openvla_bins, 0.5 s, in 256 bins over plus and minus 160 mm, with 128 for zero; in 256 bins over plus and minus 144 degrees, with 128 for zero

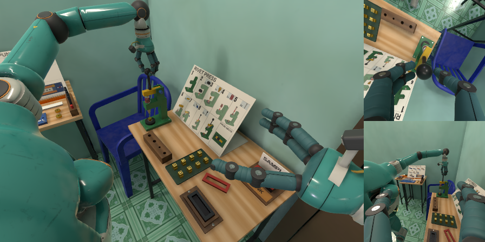R 109 31 307, -71 -40 59, 70 -47 53, 126, tips 0 -75 146, 12 74 147, -12 74 147. L -156 -230 844, 0 76 65, -83 -36 43, 36, tips 0 27 146, 12 -26 146, -12 -26 146. Base. Camera 670, 0 -77 -63

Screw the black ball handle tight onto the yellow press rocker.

128 128 128 128 128 128 255 128 128 128 128 128 128 128 128 128 128 129 126 129 88 95 74 128 128 128 128 128 128 128 128 128 128 128 128
